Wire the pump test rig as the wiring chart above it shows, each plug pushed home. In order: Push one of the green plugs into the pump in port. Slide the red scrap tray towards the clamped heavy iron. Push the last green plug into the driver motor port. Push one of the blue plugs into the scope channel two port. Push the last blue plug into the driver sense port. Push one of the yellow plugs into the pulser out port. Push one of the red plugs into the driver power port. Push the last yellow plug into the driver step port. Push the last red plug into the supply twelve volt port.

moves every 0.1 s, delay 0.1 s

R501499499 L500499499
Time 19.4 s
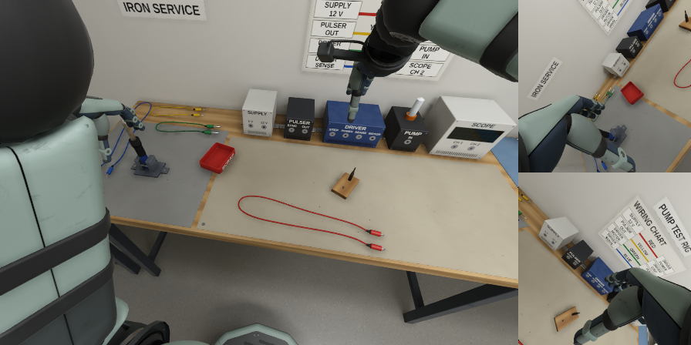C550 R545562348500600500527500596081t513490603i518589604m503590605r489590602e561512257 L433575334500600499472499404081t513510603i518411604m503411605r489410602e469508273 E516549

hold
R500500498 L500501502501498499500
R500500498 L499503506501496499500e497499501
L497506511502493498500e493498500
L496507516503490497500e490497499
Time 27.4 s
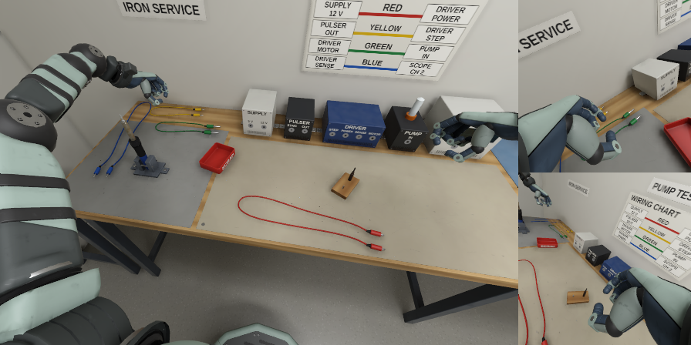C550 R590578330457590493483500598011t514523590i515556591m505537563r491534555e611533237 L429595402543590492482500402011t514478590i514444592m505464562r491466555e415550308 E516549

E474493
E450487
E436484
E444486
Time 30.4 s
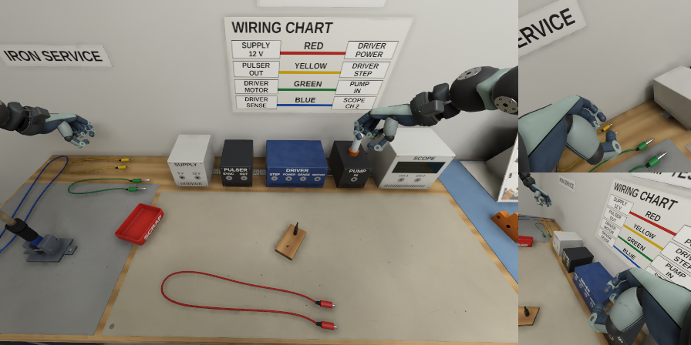C546 R559579350460590481456500590011t514523590i515556591m505537563r491534555e604535267 L384596375544590504510500401011t514478590i514444592m505464562r491466555e397551281 E500545

hold
hold
hold
hold
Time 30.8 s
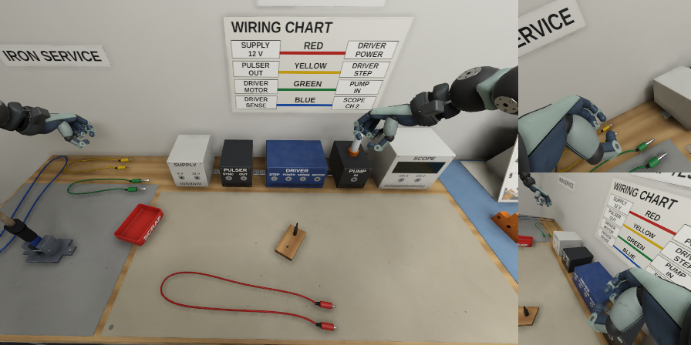C546 R559579350460590481456500590011t514523590i515556591m505537563r491534555e605535267 L384596375544590504510500401011t514478590i514444592m505464562r491466555e397551281 E500545

L503507495501497501500
L505516489502493503500
L505526485502490505500
L506534484503488506500
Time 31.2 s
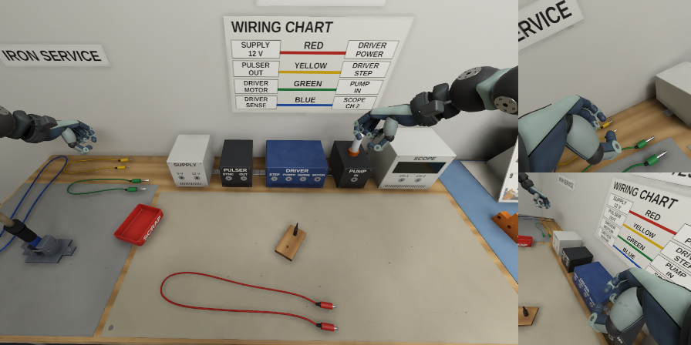C546 R559579350460590481456500590011t514523590i515556591m505537563r491534555e605535267 L385603372539591510518502402011t514478590i514444592m505464562r491466555e395545275 E500545

L506541486503487506500
L505544488502488506500
L503544491501490505500
L503540492501492504500
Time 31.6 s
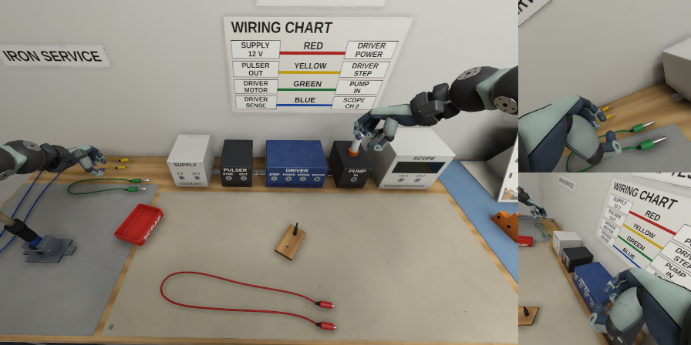C546 R559579350460590481456500590011t514523590i515556591m505537563r491534555e604535267 L387621367529594518534508406011t514478590i514444592m505464562r491466555e394544273 E500545

L502532494
L502523496
L501512498
hold
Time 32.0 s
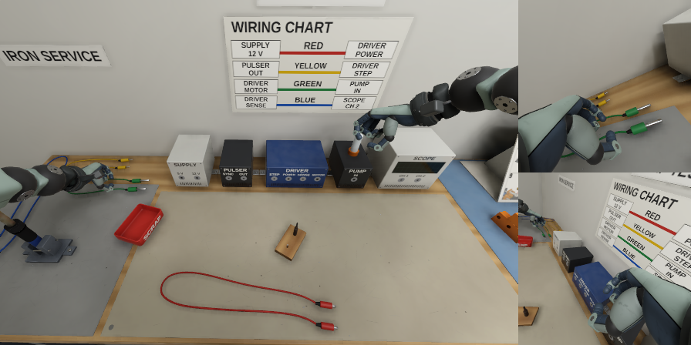C546 R559579350460590481456500590011t514523590i515556591m505537563r491534555e605535267 L387632366527594520538509408011t514478590i514444592m505464562r491466555e393548275 E500545

hold
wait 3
L500498499
hold
hold
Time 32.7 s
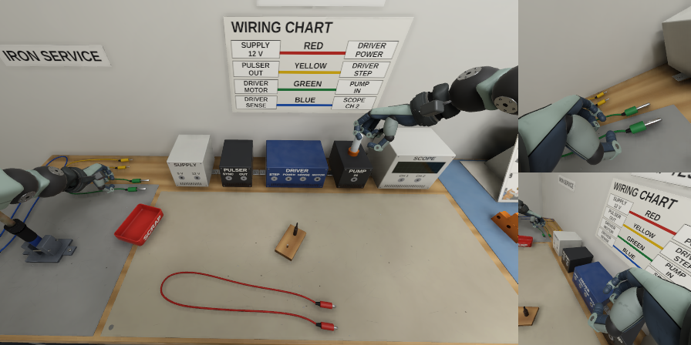C546 R559579350460590481456500590011t514523590i515556591m505537563r491534555e605535267 L387631366527594520537509408011t514478590i514444592m505464562r491466555e393548275 E500545

L500499499
hold
L501500499
L507505501501501497500
L513511503503503494500
L516517504503504492500
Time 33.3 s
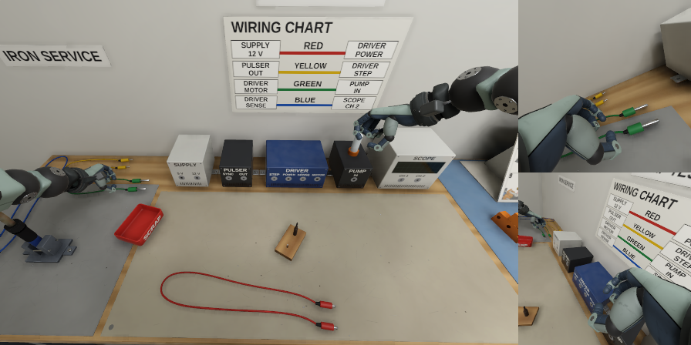C546 R559579350460590481456500590011t514523590i515556591m505537563r491534555e604535267 L390634367531593521536509407011t514478590i514444592m505464562r491466555e392550276 E500545

L515519504503503492500
L512518503502502495500
L508516501
L505512500
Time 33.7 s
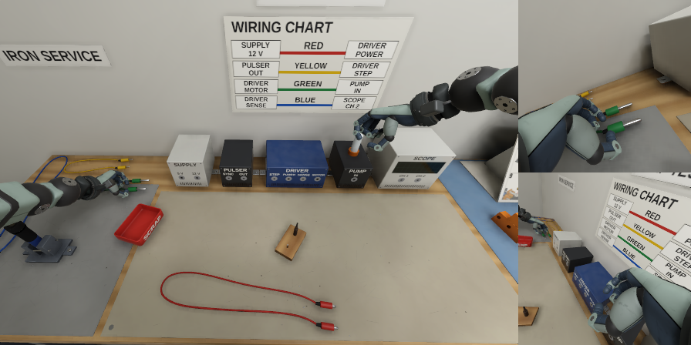C546 R559579350460590481456500590011t514523590i515556591m505537563r491534555e605535267 L395641368539589522534508406011t514478590i514444592m505464562r491466555e392557279 E500545

L502509500
L501504500
hold
hold
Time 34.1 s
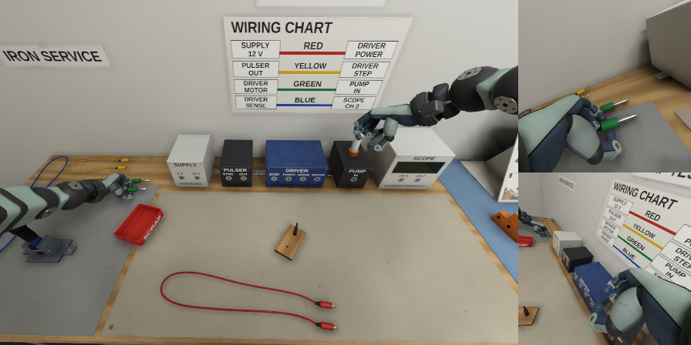C546 R559579350460590481456500590011t514523590i515556591m505537563r491534555e604535267 L396644369539589522534509406011t515477590i514444592m505464562r491466555e392559280 E500545

Lt499499501i500502500
Lt500496501i501505500
hold
L500501499t500496500i501505500
Li500505500
Lt499500499i500503498
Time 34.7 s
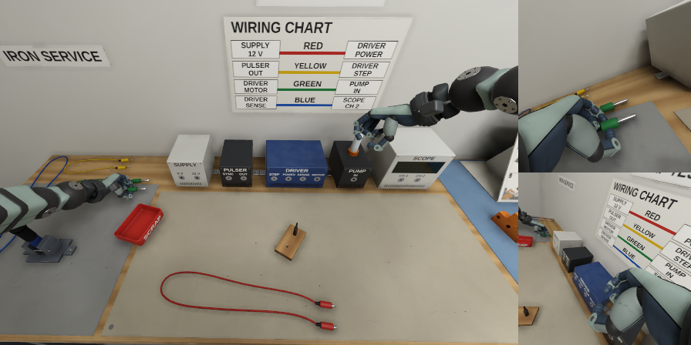C546 R559579350460590481456500590011t514523590i515556591m505537563r491534555e604535267 L396644369539589522533509406005t515474590i515449592m505464562r491466555e392559280 E500545

Lt500496498i501506496m500500498r500500498
Lt500493496i502508494m500500497
Li501507496r500500497
Lt500491497i501508497m500500497
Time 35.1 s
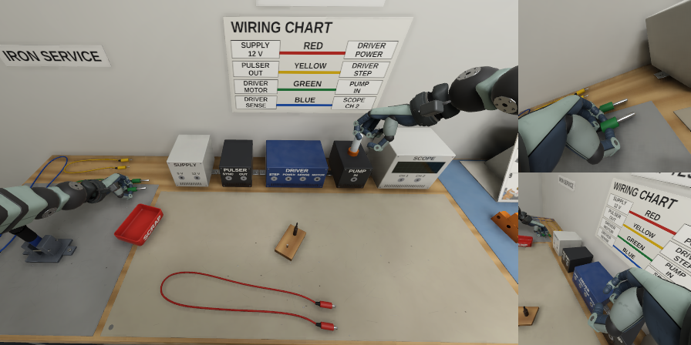C546 R559579350460590481456500590011t514523590i515556591m505537563r491534555e604535267 L396644369539589522533509406004t515473589i516451590m505464560r491466554e392559280 E500545

Lt500495499i501505499r500500498
Li501504499m500500497r500500498
Li501505498r500500498
L500499499t500492497i501508496m500500497r500500498
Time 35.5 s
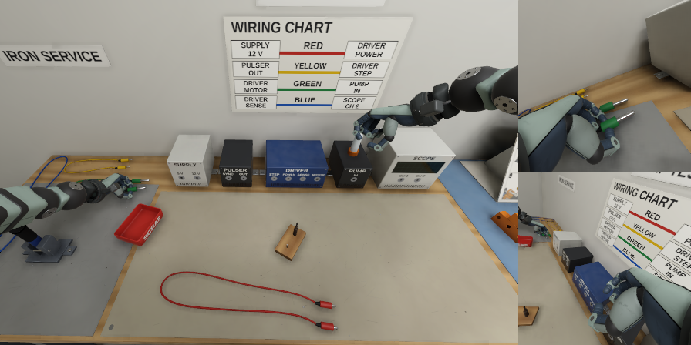C546 R559579350460590481456500590011t514523590i515556591m505537563r491534555e604535267 L396644369539589522534509406004t515473590i516450591m505464557r491466551e392559280 E500545

L500495499t501487494i502512493r500499498
L500489498m500500498r500499498
L502480498500498500500t500492496i501507496m500499498r500499498
L506474496498495499500t500495498i500505498
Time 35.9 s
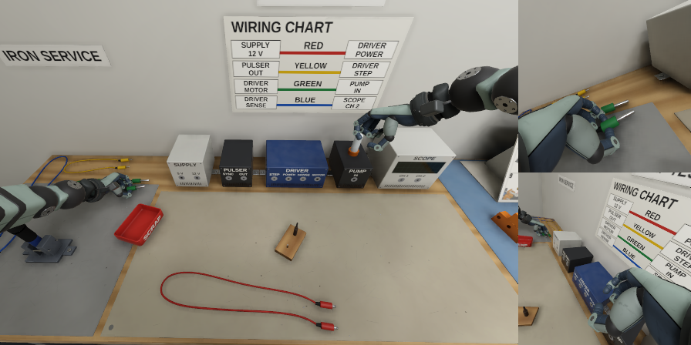C546 R559579350460590481456500590011t514523590i515556591m505537563r491534555e605535266 L396641368539590522534508406003t515473590i517451591m505464554r491465548e392556278 E500545

L513471494496491498500r500499499
L521471490494487497500
L526476487493485496500t500494497i500506497
L529481486492484496500
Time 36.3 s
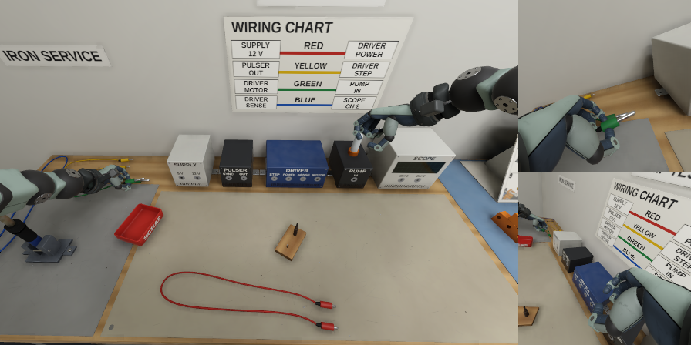C546 R559579350460590481456500590011t514523590i515556591m505537563r491534555e605535267 L402630366539590522548501412004t515473590i516451591m505463553r491464547e395544275 E500545

L531486485493484495500
L534488484493483495500t501493497
L536491482493483494500t501494497
L538492482494484494500t501493497
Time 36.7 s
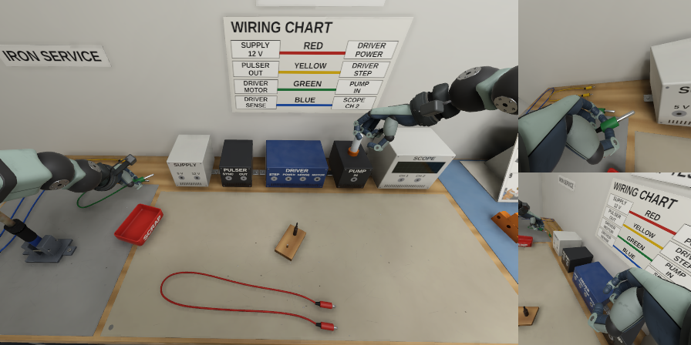C546 R559579350460590481456500590011t514523590i515556591m505537563r491534555e604535267 L415624359539589522567489427004t515473590i515451591m505463553r491464547e403534275 E500545

L541495480494484493500t500494497e521488508
L544496479495484493500
L546497478495485493500
L545498478496487494500
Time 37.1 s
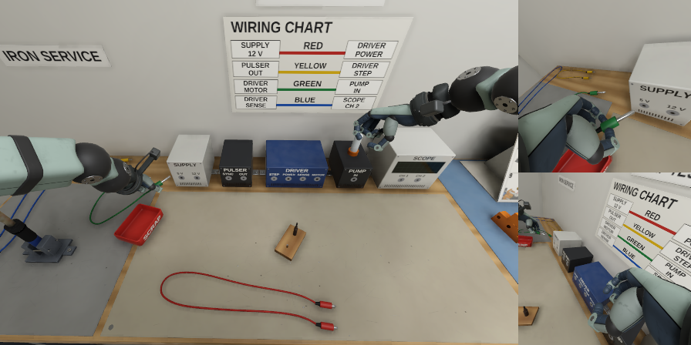C546 R559579350460590481456500590011t514523590i515556591m505537563r491534555e604535267 L433622351542587525580477445004t515473590i515451591m505463553r491464547e412529278 E500545

L539499481
L530500485499497499500
L515500492500499499500
L505499497
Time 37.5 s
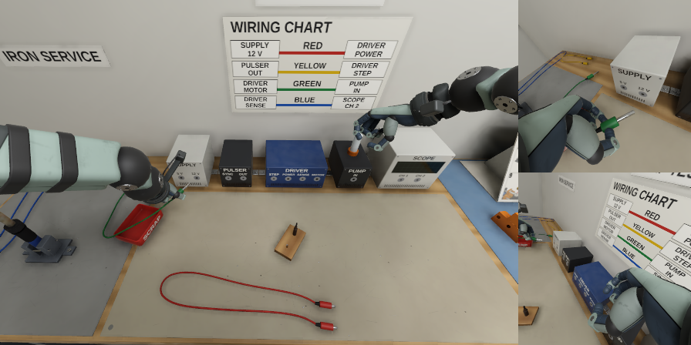C546 R558579350460590481456500590011t514523590i515556591m505537563r491534555e604535267 L447622344543586526584472454004t515473590i515451591m505463553r491464547e420526280 E500545

hold
hold
hold
hold
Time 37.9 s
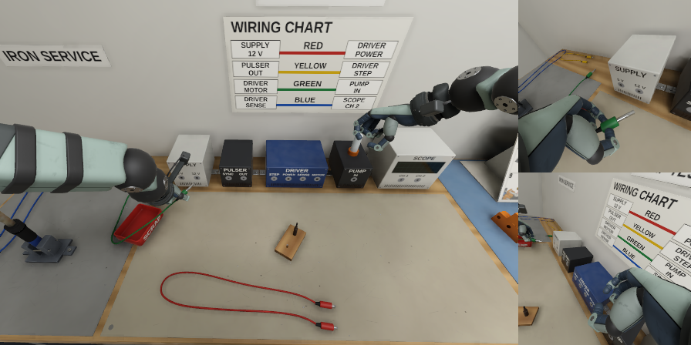C546 R558579350460590481456500590011t514523590i515556591m505537563r491534555e604535267 L448622344543586526584472454004t515473590i515451591m505463553r491464547e420525280 E500545

L499500499
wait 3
B500498500
B499493500
B499486500
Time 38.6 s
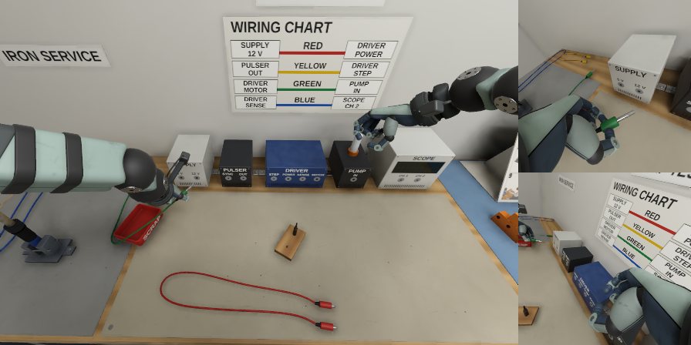C546 R559579350460590481456500590011t514523590i515556591m505537563r491534555e605535267 L448622344544586526584472454004t515473590i515451591m505463553r491464547e421526280 E500545

L501499499 B498477500
B498469499
B497462499
B497457499
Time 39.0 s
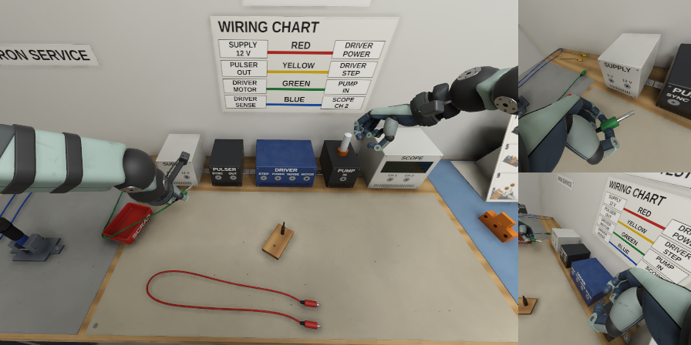C546 R559579350460590481456500590011t514523590i515556591m505537563r491534555e605535267 L448622344544586526584472454004t515473590i515451591m505463553r491464547e421526280 E500545

B496450500
B496445500
B495441499
B495437499
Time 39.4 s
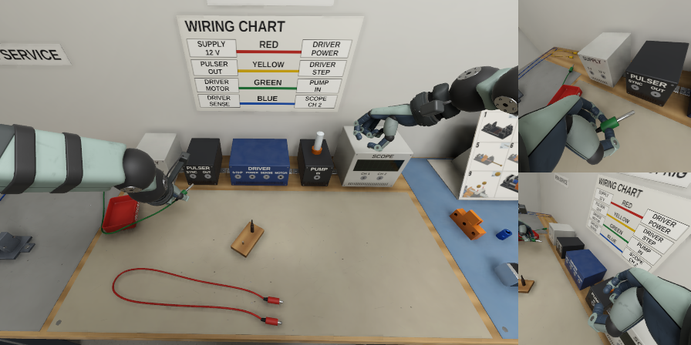C546 R559579350460590481456500590011t514523590i515556591m505537563r491534555e605535267 L448622344544586526584472454004t515473590i515451591m505463553r491464547e421526280 E500545

B495434499
B495433499
B495431499
B495430499
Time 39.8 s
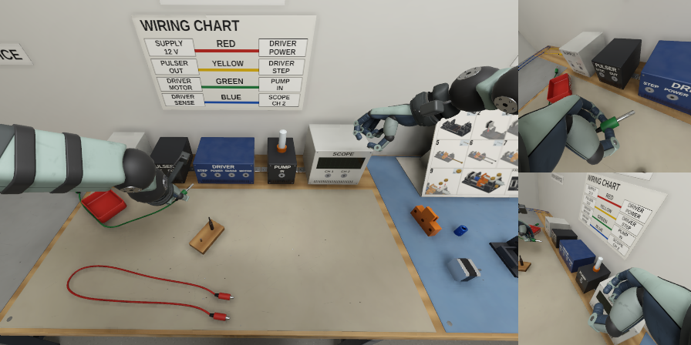C546 R559579350460590481456500590011t514523590i515556591m505537563r491534555e604535267 L448622344544586526584472454004t515473590i515451591m505463553r491464547e420526280 E500545

B495432499
B495434499
B495437500
B495440500
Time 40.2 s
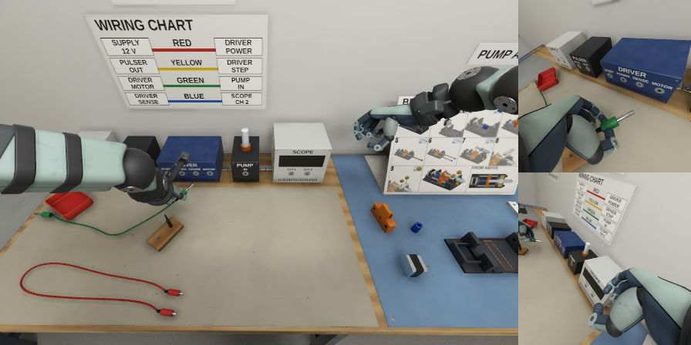C546 R558579350460590481456500590011t514523590i515556591m505537563r491534555e604535267 L448622344543586526584472454004t515473590i515451591m505463553r491464547e420526280 E500545

B495445499
B496450499
B497456499
B497462500
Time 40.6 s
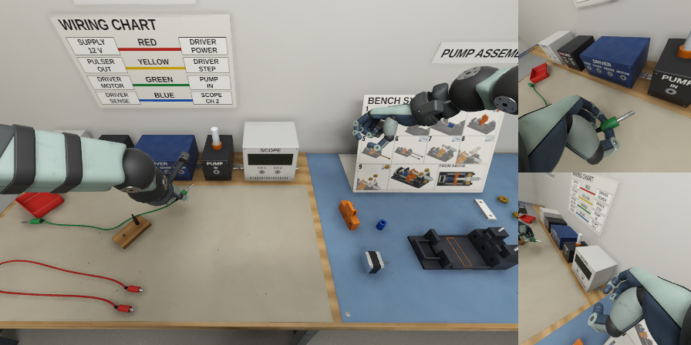C546 R558579350460590481456499590011t514523590i515556591m505537563r491534555e603535267 L447622344543586527584472454004t515473590i515451591m505463553r491464547e419526280 E500545

B498469500
B498477500
L499499499 B499485500
B499493500
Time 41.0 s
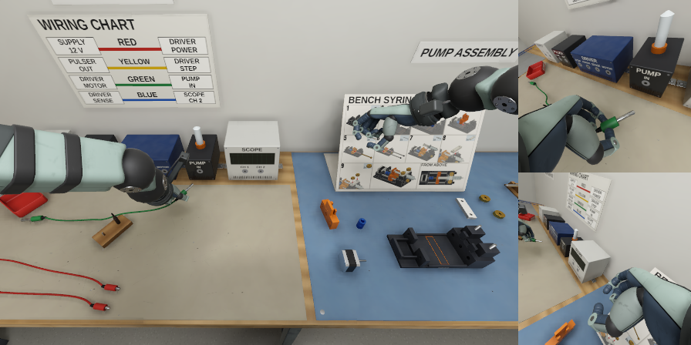C546 R558580350460590481456500590011t514523590i515556591m505537563r491534555e603535267 L447622344543586526584472454004t515473590i515451591m505463553r491464547e419526280 E500545

hold
hold
hold
hold
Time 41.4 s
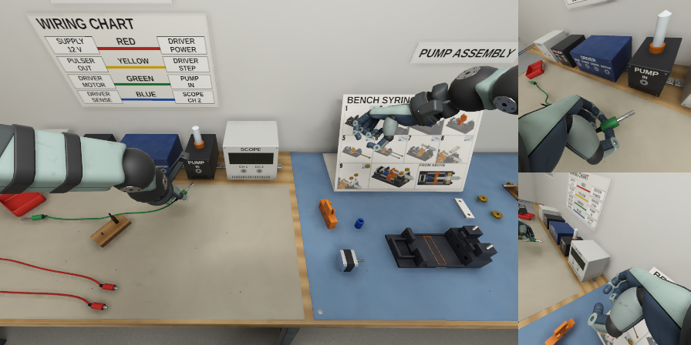C546 R558579350460590481456500590011t514523590i515556591m505537563r491534555e605535267 L448622344544586526584472454004t515473590i515451591m505463553r491464547e421526280 E500545

hold
hold
hold
hold
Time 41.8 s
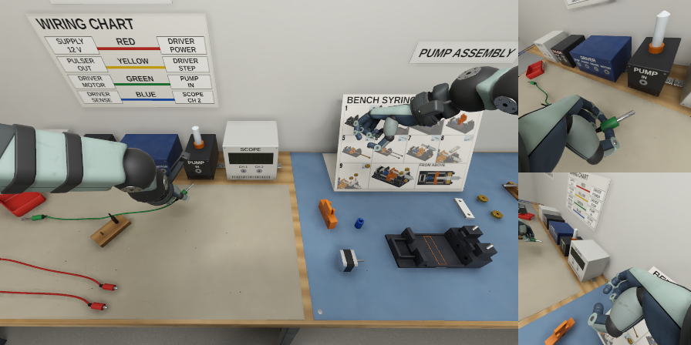C546 R558579350460590481456500590011t514523590i515556591m505537563r491534555e604535267 L448622344543586526584472454004t515473590i515451591m505463553r491464547e420526280 E500545

L499504509500497499500
L499509519499494498500
L499517526498490496500
L499522526498487495500
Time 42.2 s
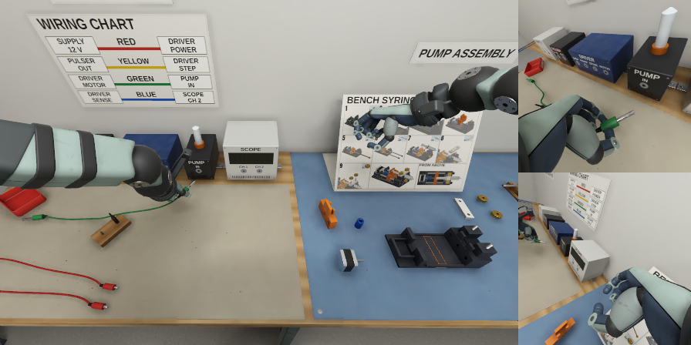C546 R558579350460590481456500590011t514523590i515556591m505537563r491534555e604535267 L448626351544585529587469461004t515473590i515451591m505463553r491464547e423530286 E500545

L499522525498487495500t501493498
L499518523499490496500t502491497i502508496
L499512519500494497500t501494498i501506497
L499506515
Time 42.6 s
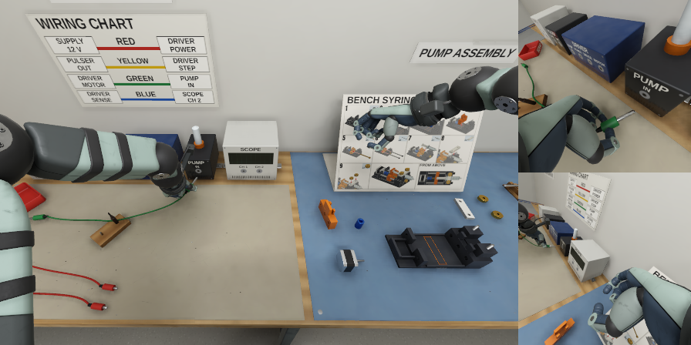C546 R558579350460590481456500590011t514523590i515556591m505537563r491534555e604535266 L447634361544583533589463475004t516473590i516451591m505463553r491464547e427538293 E500545

L499502508500499500500
hold
hold
L500499499
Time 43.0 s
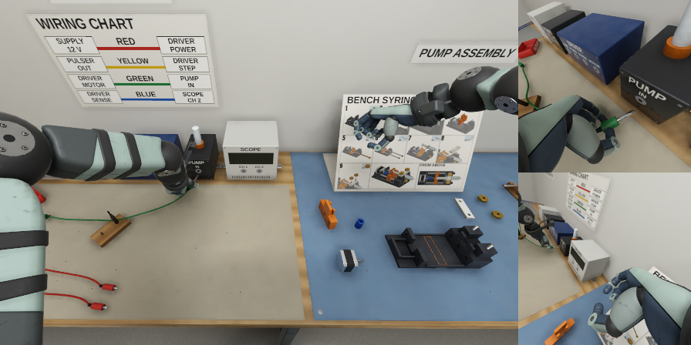C546 R558579350460590481456500590011t514523590i515556591m505537563r491534555e604535266 L447635364544583533590463476004t516473590i515451591m505463553r491464547e428539294 E500545

hold
hold
hold
hold
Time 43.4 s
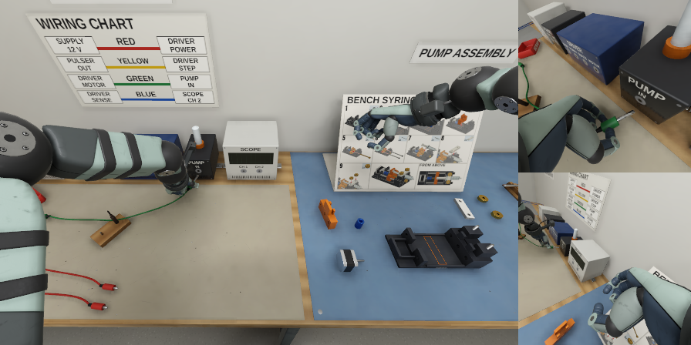C546 R558579350460590481456500590011t514523590i515556591m505537563r491534555e604535266 L448635364544583534590463476004t516473590i515451591m505463553r491464547e428540294 E500545

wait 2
L498500503
L497500507
L497500508
L498500508
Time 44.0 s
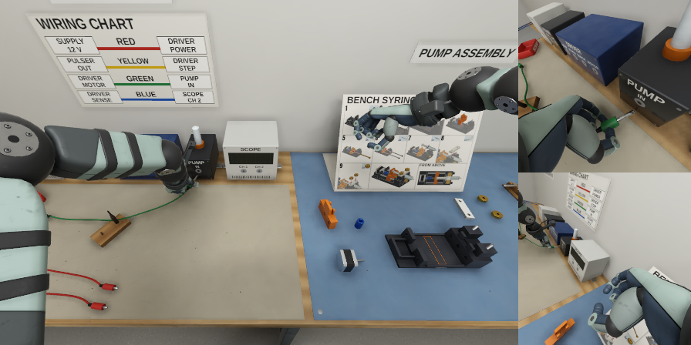C546 R558579350460590481456500590011t514523590i515556591m505537563r491534555e604535267 L447635366544583533590463476004t516473590i515451591m505463553r491464547e429541295 E500545

L499500506
L499500504
L500499503
L500499503
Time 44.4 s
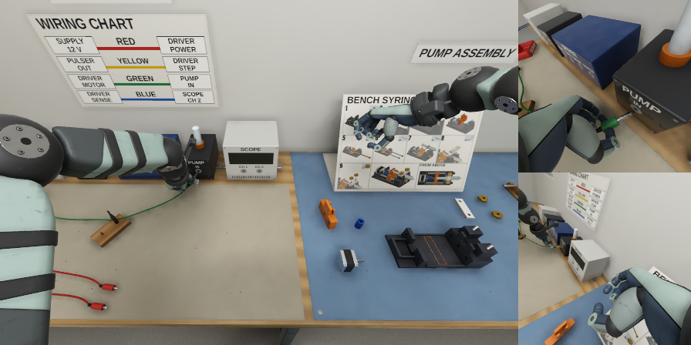C546 R558579350460590481456500590011t514523590i515556591m505537563r491534555e604535266 L447635368544584533590463476004t516473590i515451591m505463553r491464547e430542296 E500545

L500499502
L499500502
hold
hold
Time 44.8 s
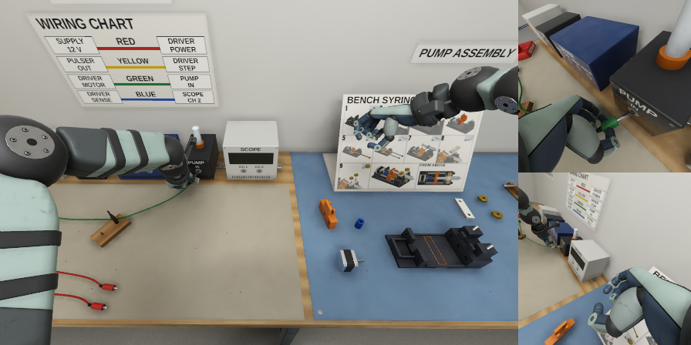C546 R558579350460590481456500590011t514523590i515556591m505537563r491534555e604535266 L447635370544583534590463476004t516473590i515451591m505463553r491464547e430542297 E500545

hold
L503498498498493500500t501490495i502509495
L506497498496485500500t501487493i502512493
L507497499495482500500
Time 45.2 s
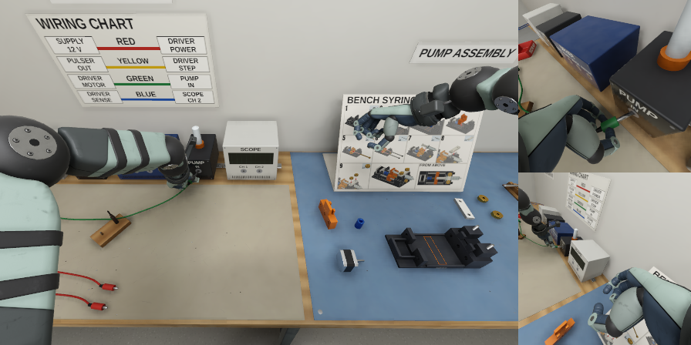C546 R559579350460590481456500590011t514523590i515556591m505537563r491534555e604535266 L448635370542584535591462482004t516473590i516451591m505463553r491464547e434543298 E500545

L507497500495482500500t501485492i501515491
L508497501495482500500t501482490i497517489
L507497503496483500500t503479488i499520486
L504498504497490500500t503483491i502517489m500499499r500499499
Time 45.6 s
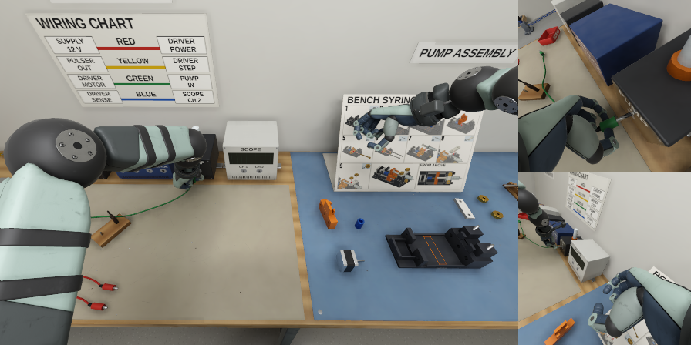C546 R558579350460590481456500590011t514523590i515556591m505537563r491534555e604535266 L450634370532587538592462510003t513472590i517451591m505463553r491464547e443547301 E500545

L501499505499496500500t503486493i502514492
L499499506500499500500
L499499508500498500500t504483491i504517490
L499499510499496500500t505480489i505519487
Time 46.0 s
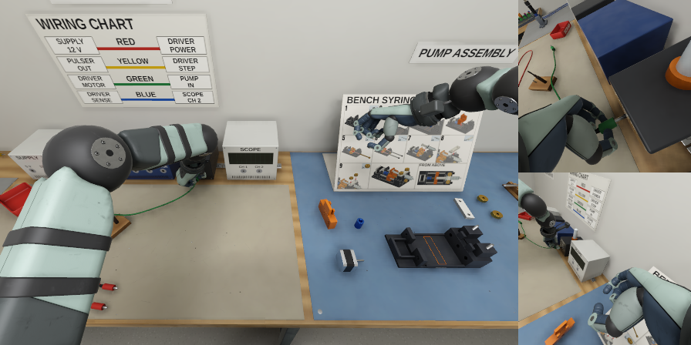C546 R558579350460590481456499590011t514523590i515556591m505537563r491534555e604535267 L451634373529588538591463517003t512472590i515451592m505462552r491463546e447550302 E500545

L500499511498494500500t506478486i505521484
L501498511498494500500t507475484i506524481
L501497511498494500500t508474481i507525478
L501497512499495500500t509473480i507526477
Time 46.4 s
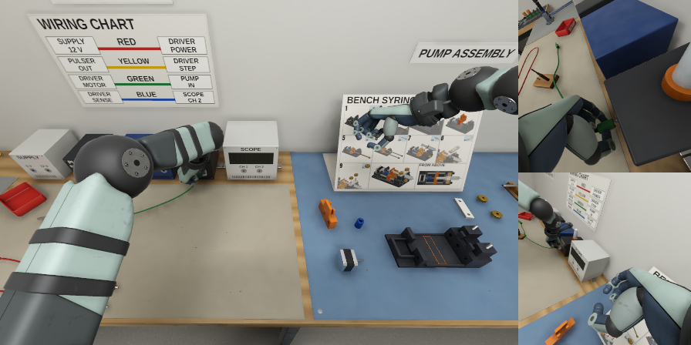C546 R558579350460590481456500590011t514523590i515556591m505537563r491534555e604535267 L451634376525589537589464527002t509470589i515451592m505462552r491463546e454556304 E500545

L501497513500496500500i507527477
L501497512
hold
hold
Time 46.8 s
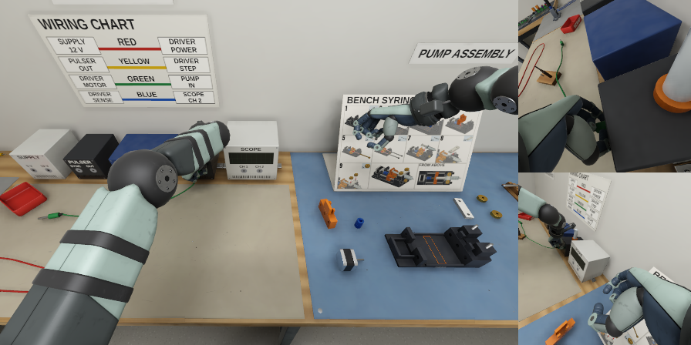C546 R559579351460590481456500590011t514523590i515556591m505537563r491534555e604535267 L451634379523590538587464532000t507468588i515450592m505462552r491463546e458562305 E500545

L501496501
L501497499501502500500t512475481i507529476
L501497497
L501497497501502500500
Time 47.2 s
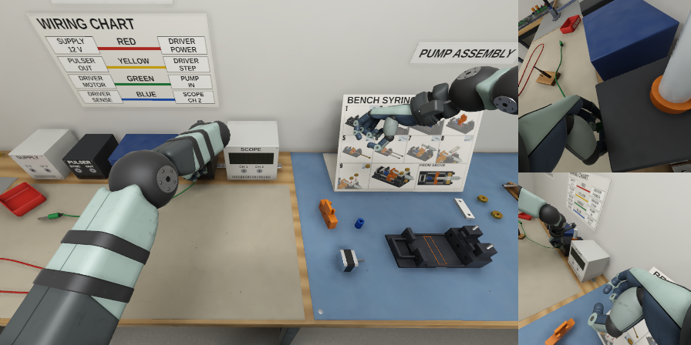C546 R559579350460590481456500590011t514523590i515556591m505537563r491534555e604535267 L451634378524589538588464531000t507468589i515450592m505462552r491463546e457560304 E500545

hold
hold
Lt509480486i505524483
Lt503492496i501510496
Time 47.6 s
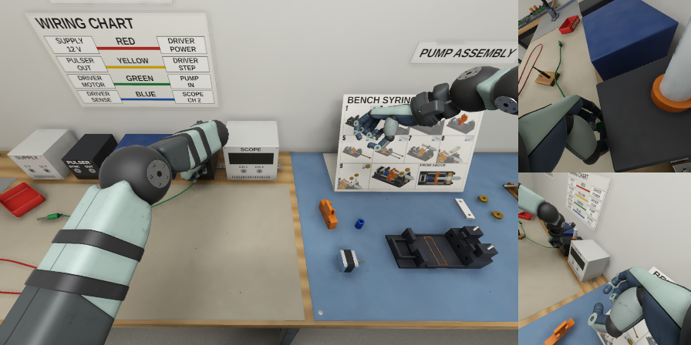C546 R559579350460590481456500590011t514523590i515556591m505537563r491534555e605535266 L451634378524589538588463531000t508468589i516450592m505462552r491463546e456559304 E500545

Lt500501500i500501500
Li500500499
Li501500499
Lt500501500
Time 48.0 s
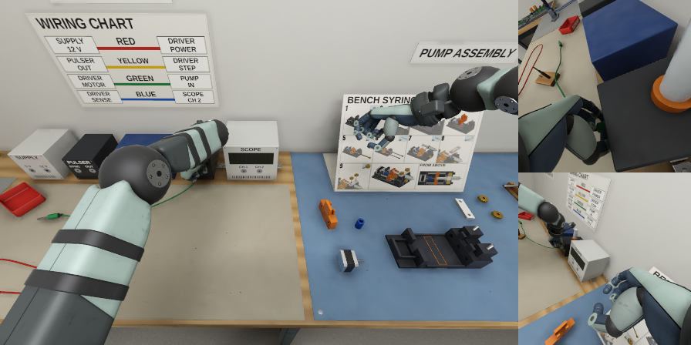C546 R559579350460590481456500590011t514523590i515556591m505537563r491534555e604535266 L451633378524589538588463530003t507470589i515447593m505462552r491463546e456558304 E500545

Lt500503500i500499499
Lt502508500i499496498m500501503r500501503
Lt504507501i499496498m500502506r500501504
Lt505505501i499497498m500501507r500501504
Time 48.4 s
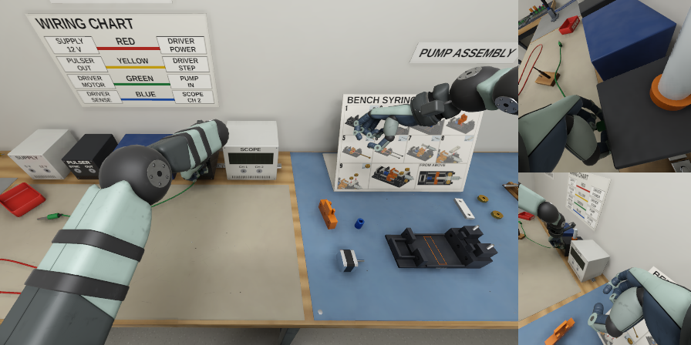C546 R558579350460590481456500590011t514523590i515556591m505537563r491534555e604535266 L452633378524589538588463530009t508474589i515443592m505462554r491464548e456558304 E500545

L498498498t504502501i499498499m500501506r500501505
L497494496t503501500i499500500m500500504r500501504
L496488492500501500500i500501501m500500503r500501504
L496482486499503501500i500503501
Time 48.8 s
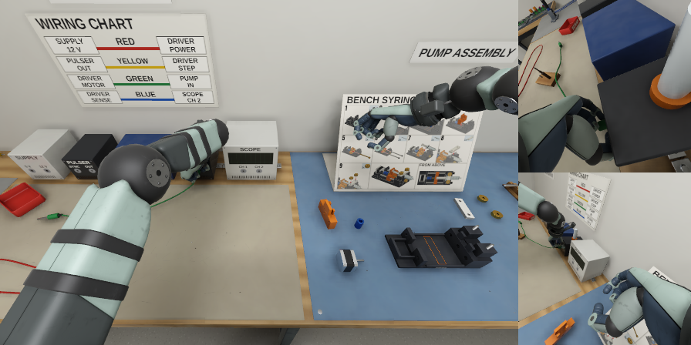C546 R558579350460590481456500590011t514523590i515556591m505537563r491534555e604535266 L451632377524589538588463530013t513478590i514441591m505464561r491465553e454555303 E500545

L497479481498506503500
L501479477498511505500
L505482475498516506500
L508485475497518507500
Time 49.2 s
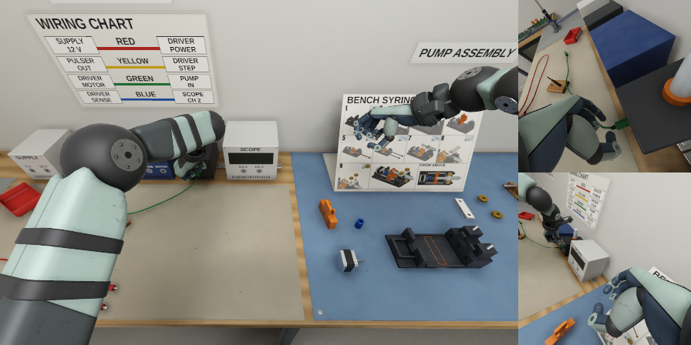C546 R558579350460590481456500590011t514523590i515556591m505537563r491534555e604535266 L451624369524591533593469520012t514478590i514444592m505464562r491466555e450542298 E500545

L509488477497518507500
L510491479498517507500
L510493480499517507500
L510493480499517508500
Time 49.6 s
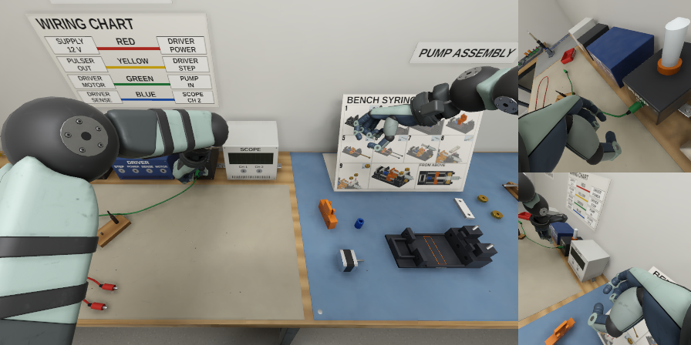C546 R558579350460590481456500590011t514523590i515556591m505537563r491534555e604535266 L455619360522595524598479496012t514478590i514444592m505464562r491466555e450533293 E500545

L510494481500518508500
L511495482500518508500
L511496482500517507500
L510496483501516507500
